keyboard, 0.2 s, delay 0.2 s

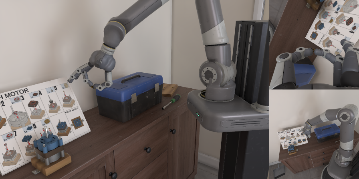R -203 309 1004, -45 89 5, -88 -45 16, 3, tips 0 -15 158, 30 94 176, 0 11 160, -30 95 176. Base. Camera 555, -1 31 95, 100 3 0

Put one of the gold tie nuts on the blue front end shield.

> a24 f9 s44 q6 l7 x3
